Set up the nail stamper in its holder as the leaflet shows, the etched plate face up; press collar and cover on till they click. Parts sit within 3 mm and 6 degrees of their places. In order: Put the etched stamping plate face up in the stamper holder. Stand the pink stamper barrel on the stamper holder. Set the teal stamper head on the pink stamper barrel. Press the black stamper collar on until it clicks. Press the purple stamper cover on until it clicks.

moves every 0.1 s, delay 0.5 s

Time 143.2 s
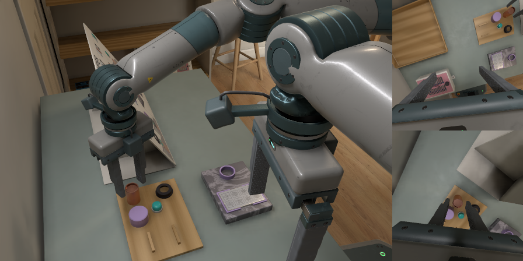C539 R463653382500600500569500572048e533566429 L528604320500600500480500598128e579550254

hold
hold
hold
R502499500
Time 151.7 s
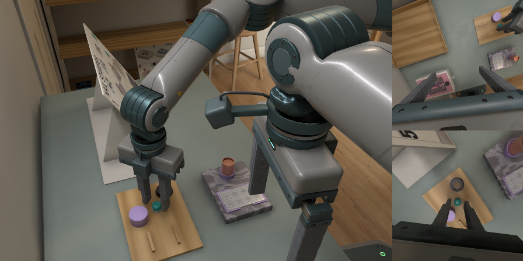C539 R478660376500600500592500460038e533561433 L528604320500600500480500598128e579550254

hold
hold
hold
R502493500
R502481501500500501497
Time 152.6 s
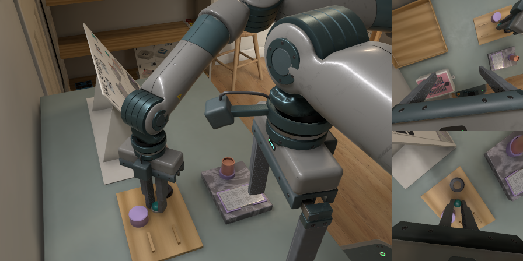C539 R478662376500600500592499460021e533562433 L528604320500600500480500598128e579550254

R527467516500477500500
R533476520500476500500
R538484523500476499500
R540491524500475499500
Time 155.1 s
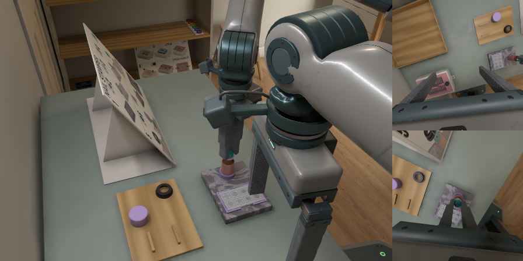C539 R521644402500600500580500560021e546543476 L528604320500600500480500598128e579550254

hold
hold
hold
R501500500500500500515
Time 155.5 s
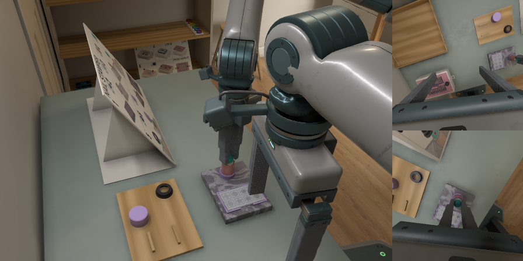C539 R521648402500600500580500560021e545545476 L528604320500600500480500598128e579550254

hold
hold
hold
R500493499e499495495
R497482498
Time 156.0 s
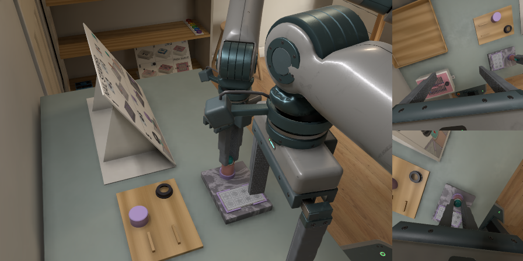C539 R521649402500600500580500560021e545546476 L528604320500600500480500598128e579550254

R484475495
R466477489
R448484484500500500517
R437491480
R433499479e480517454
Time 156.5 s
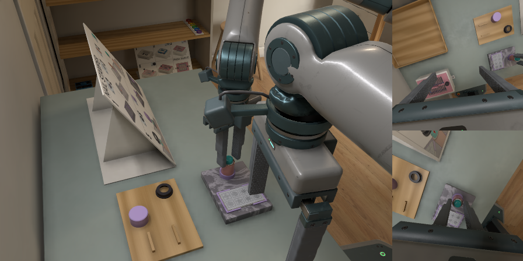C539 R521649402500600500580500560036e545545476 L528604320500600500480500598128e579550254

R433508479e480521450
R441522481
R453537485500500501500
R467545490
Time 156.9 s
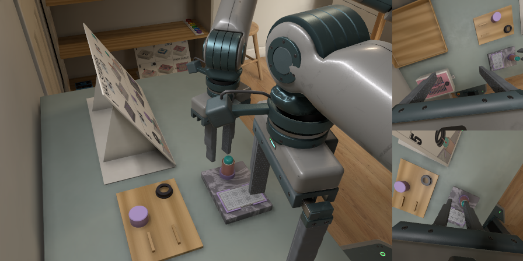C539 R512642399500600500580500560041e543543472 L528604320500600500480500598128e579550254

R481543495
R491533498
hold
R500508500
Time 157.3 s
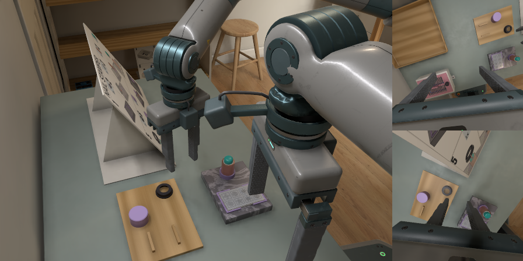C539 R490644392501600500580499559053e538549457 L527604320500600500480500598128e579550254

hold
hold
hold
R501503500
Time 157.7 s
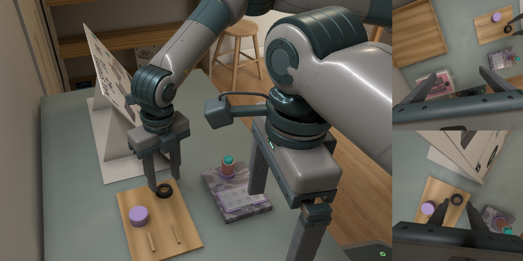C539 R481657389501600500580499560053e534560449 L527604320500600500480500598128e579550254

R501507500
R501510500
R501509500
hold
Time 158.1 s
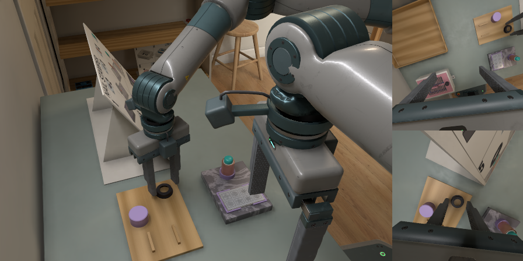C539 R481659389500600500580500560053e534561449 L528604320500600500480500598128e579550254

hold
hold
hold
hold
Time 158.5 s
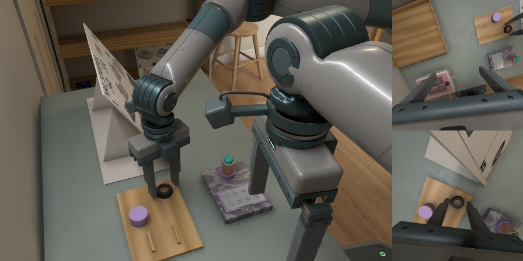C539 R481661389500600500580500560053e534562449 L528604320500600500480500598128e579550254

R501499500500500500476
hold
hold
hold
R501497501
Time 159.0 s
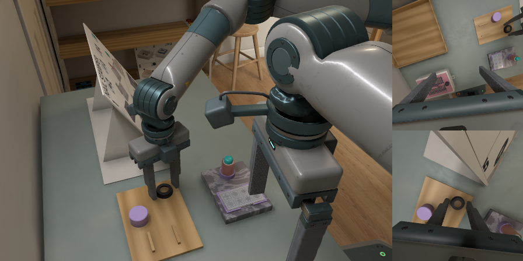C539 R481663389500600500580500560053e534563448 L528604320500600500480500598128e579550254

R502487501
R503473501
R508456502
R515444504e507464513
R531444510
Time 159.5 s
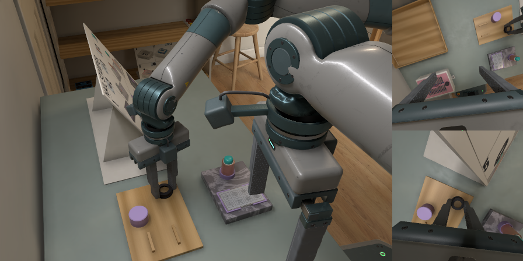C539 R481663389500600500580500560037e534563448 L528604320500600500480500598128e579550254

R545452514
R559468519
R566483521
R569494521e517483538
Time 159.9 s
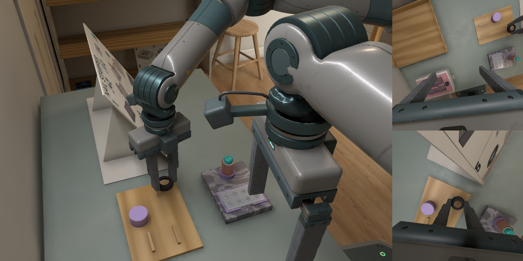C539 R482654389500600500580500560037e535559450 L527604320500600500480500598128e579550254

R567500520
R556504517
R544507513
R527507508
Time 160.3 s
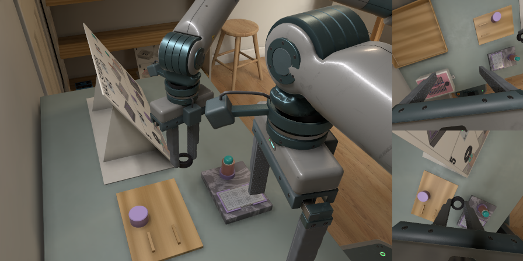C539 R496640394499600500580501560037e539546461 L528604320500600500480500598128e579550254

hold
hold
hold
hold
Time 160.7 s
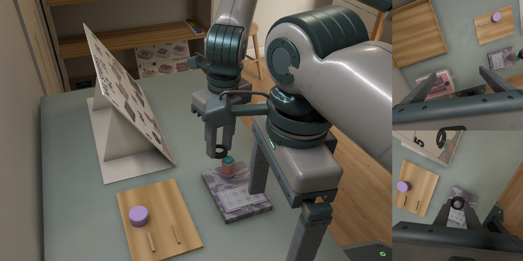C539 R516640400499600500580501560037e545541473 L528604320500600500480500598128e579550254

hold
R501506500
R501513500500500501500
R501519500
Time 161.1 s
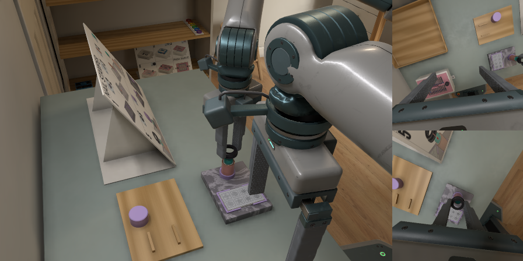C539 R520642402501600500580500560037e546541476 L527604320500600500480500598128e579550254

R501519499
R501516499
R502513499
R502511500
R501509500e496505493
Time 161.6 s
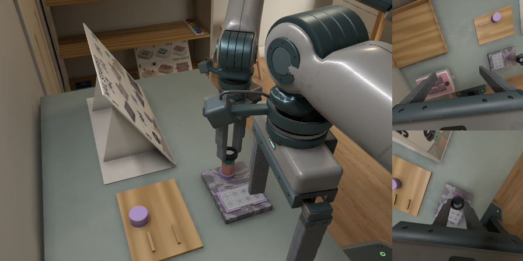C539 R520644402500600500580500559037e546542476 L528604320500600500480500598128e579550254

R501509500
R501509500
R501510500
hold
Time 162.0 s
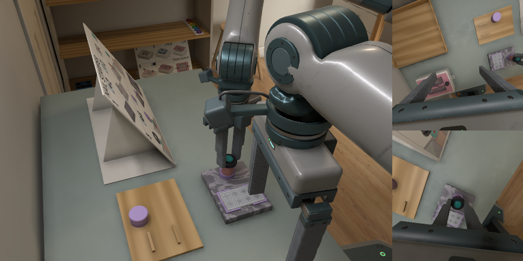C539 R521650402500600500580500560037e544546475 L528604320500600500480500598128e579550254

R501510501
hold
R502504501
R502499501
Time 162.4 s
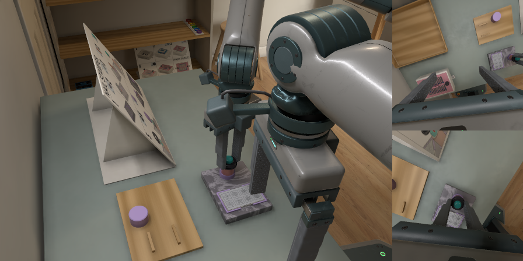C539 R521651402499600500580501560037e544546475 L528604320500600500481500598128e579550254

R502498501500500499490
hold
hold
hold
hold
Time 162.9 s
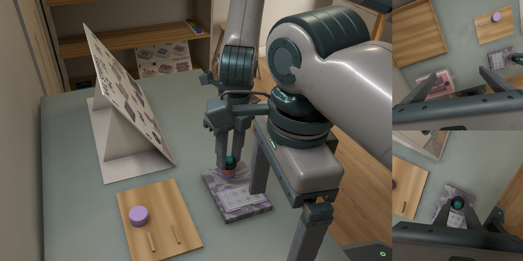C539 R520651402499600500580501559037e544546475 L528604320500600500480500598128e579550254

hold
hold
hold
R501499500501500500514
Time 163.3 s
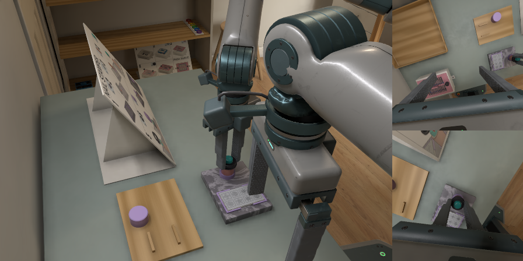C539 R520651402500600500580500560037e544546475 L527604320500600500480500598128e579550254

hold
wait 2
R501493500
R501482499
R492474494
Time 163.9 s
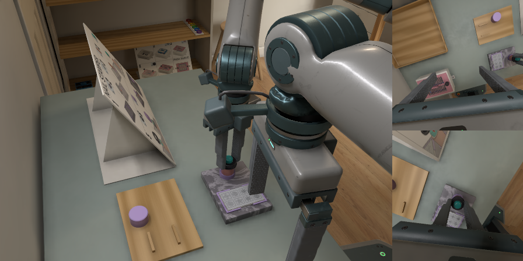C539 R520651402500600500580500559039e544546475 L528604320500600500480500598128e579550254

R477472485
R461477475500500500508e489496469
R450486467e484502457
R445493463e482509451
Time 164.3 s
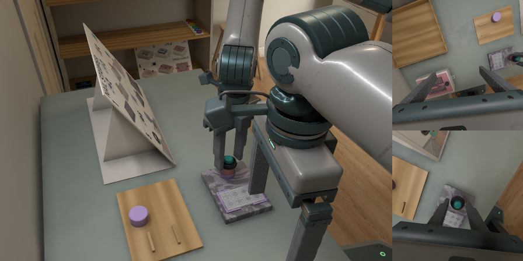C539 R521651402500600501580500560051e544546475 L528604320500600500480500598128e579550254

R443497462e481515446
R442498462e483518444
R442499462e484522440
R442501462e486527436
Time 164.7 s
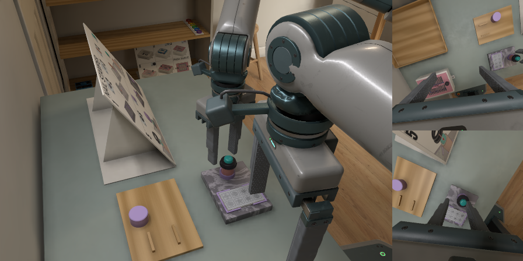C539 R515643398500600500580500559051e543543471 L528604320500600500480500598128e579550254

R442506463e489531431
R447516466
R456529472
R469537480
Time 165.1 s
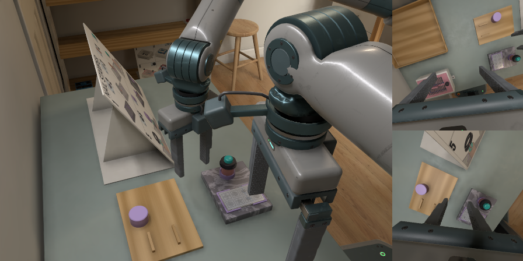C539 R496641386501600501580499559059e538546455 L527604320500600500480500598128e579550254

R482538488
R491529495
R497517499
hold
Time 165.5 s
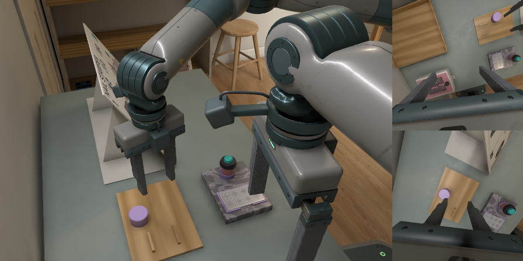C539 R477643374501600500580499559059e534554434 L528604320500600500480500598128e579550254

hold
hold
hold
hold
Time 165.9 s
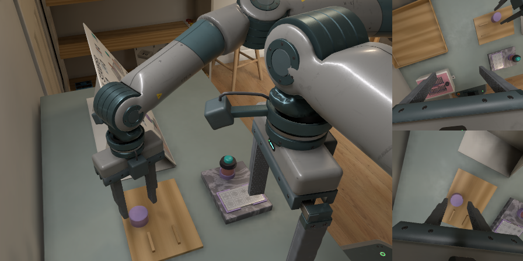C539 R469654368501600500580499559059e534567421 L528604320500600500480500598128e579550254

hold
R502498502
hold
hold
hold
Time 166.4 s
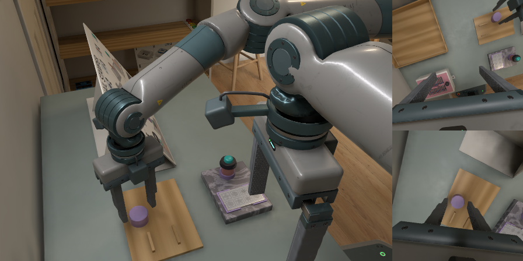C539 R468656368500600500580500560059e534568420 L528604320500600500480500598128e579550254

hold
R501506501
R501512501
R502516500
R502514500
R502509501
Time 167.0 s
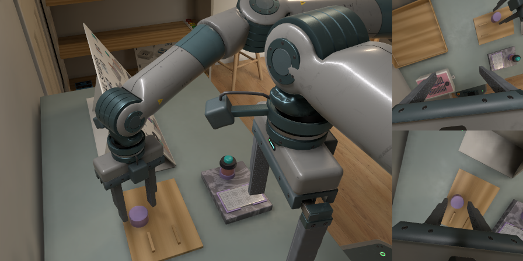C539 R469656369500600500580500560059e534568421 L528604320500600500480500598128e579550254

hold
hold
hold
hold
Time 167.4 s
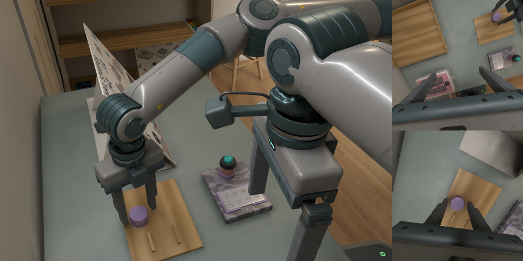C539 R468660368500600500580500560059e534570420 L528604320500600500480500598128e579550254

R501499500500500500479
hold
hold
R502498501
R502492501
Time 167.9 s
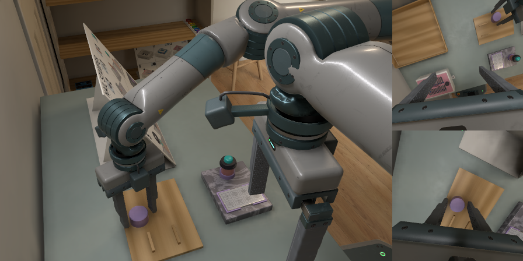C539 R469661369500600500580500560059e534571420 L528604320500600500480500598128e579550254

R502481501500500500497
R505466503
R509451506
R518445512
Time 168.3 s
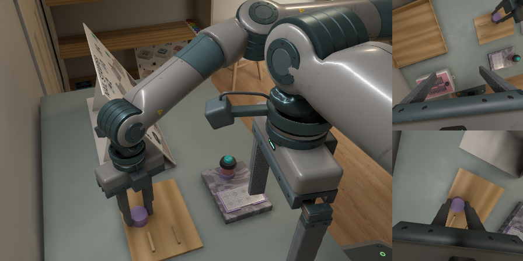C539 R468662368500600501580500560041e534572419 L528604320500600500480500598128e579550254

R530447519
R543459528e505457554
R553473534e509461561
R559486538
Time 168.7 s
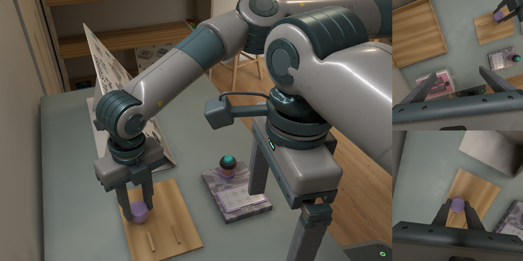C539 R469655369500600501580500560040e534568421 L528604320500600500480500598128e579550254

R562494539
R563498539
R563499539
R562500538e518488551
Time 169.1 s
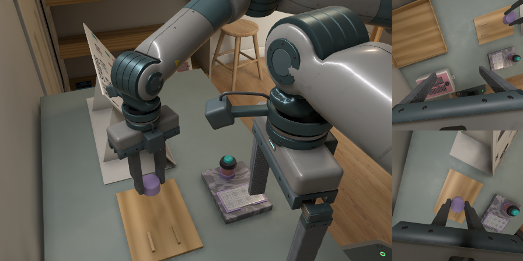C539 R478640375499600501580500560040e534554434 L528604320500600500480500598128e579550254

R560502537e518490546
R553504532e516494539
R542507526e512499530
R529508517e507503519
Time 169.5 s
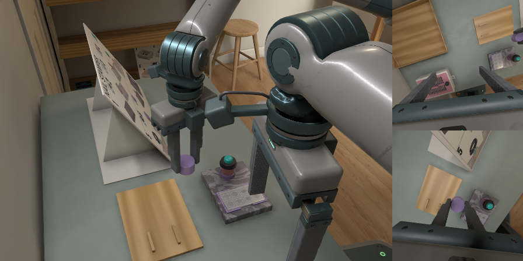C539 R497637387499600501580501560040e538544455 L528604320500600500480500598128e579550254

R516506509500500499500e503503509
hold
hold
hold
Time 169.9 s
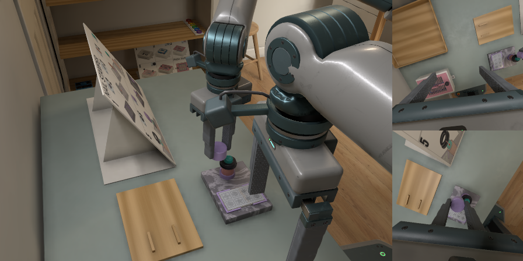C539 R515638399499600500580501560040e544540471 L528604320500600500480500598128e579550254

R502499500
hold
hold
hold
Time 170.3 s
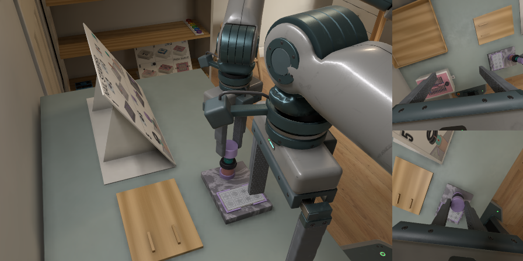C539 R520640402500600500580500560040e546540476 L528604320500600500480500598128e579550254

R501499499
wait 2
R501506499
R501513500
R501517500
R501517500
R501515500
R501512500499500500492
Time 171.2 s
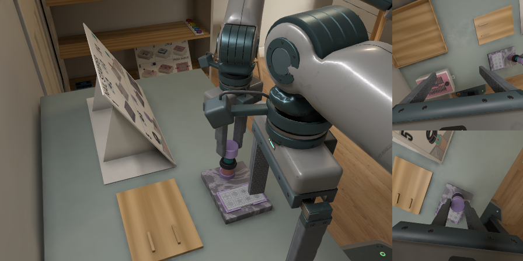C539 R520640402500600500580500560040e546540476 L528604320500600500480500598128e579550254

R501510500
R501509500
R501508500
R502508500
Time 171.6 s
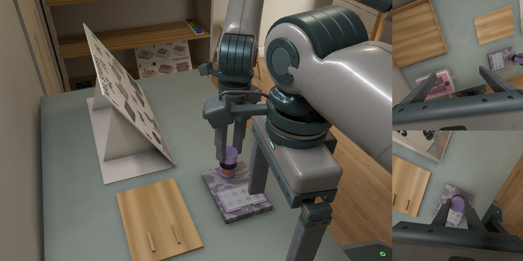C539 R520645402500600500580500560041e545543476 L528604320500600500480500598128e579550254

R501509500
hold
R502508500500500500500
R502507500
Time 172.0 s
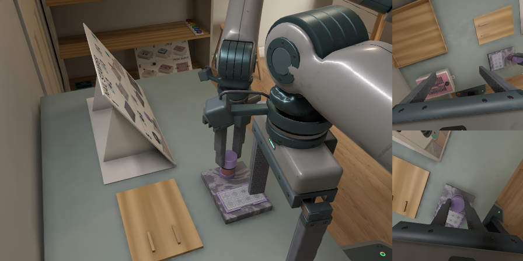C539 R520648402500600500580500560041e545545476 L528604320500600500480500598128e579550254

R502503500
R502499500
R502498500
hold
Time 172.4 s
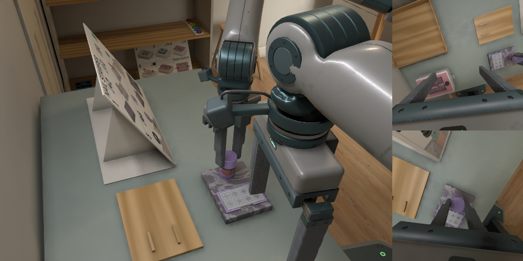C539 R520649402500600500580500559042e544546475 L528604320500600500481500598128e579550254

hold
R502498500500500500515
hold
hold
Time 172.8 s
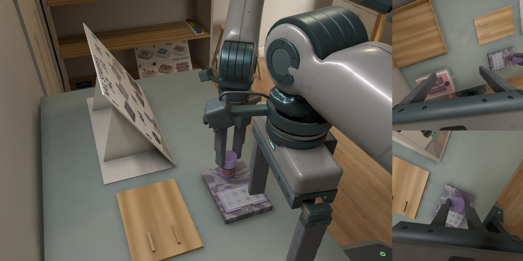C539 R520649402500600500580500559042e544545475 L528604320500600500480500598128e579550254

hold
R500497500
R501489500e501493497
R501478499
